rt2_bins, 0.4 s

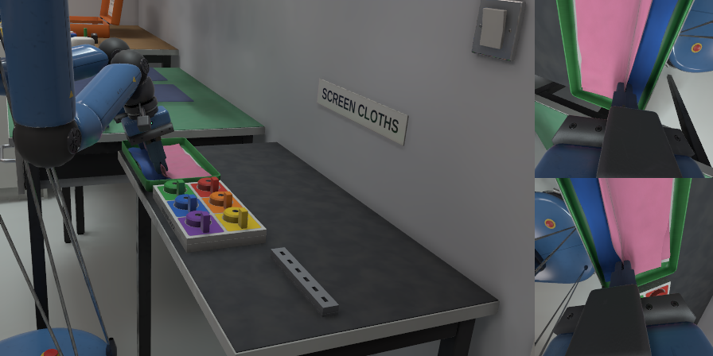R 328 51 39, 29 0 -96, 96 0 29, 2. L 329 230 38, 29 0 -96, -96 0 -29, 2. Base. Camera 31 -1161 472, 39 85 -34, 92 -39 7

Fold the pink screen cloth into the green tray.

0 128 128 128 128 128 128 183 128 128 128 128 128 128 184 128 128 128
